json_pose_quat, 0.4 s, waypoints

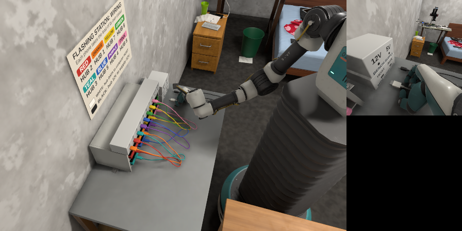R 402 -501 800, 41 -32 -85, -61 -79 0, 10, tips 18 29 107, 18 65 108, 7 43 74, -10 40 66, -21 39 59. Base. Camera 779 344 1768, -25 -60 -76, -92 39 0
{"arm": {"position": [0.402, -0.501, 0.800], "rotation": [0.086, 0.910, -0.314, 0.257], "gripper": 0.010, "thumb": [0.018, 0.029, 0.107], "index": [0.018, 0.065, 0.108], "middle": [0.007, 0.043, 0.074], "ring": [-0.010, 0.040, 0.066], "little": [-0.021, 0.039, 0.059]}, "base": [0.000, 0.000, 0.000]}

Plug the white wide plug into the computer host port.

{"arm": {"position": [0.401, -0.502, 0.794], "rotation": [0.086, 0.909, -0.315, 0.258], "gripper": 0.005, "thumb": [0.018, 0.034, 0.106], "index": [0.019, 0.060, 0.108]}, "base": [0.000, 0.000, -0.001]}
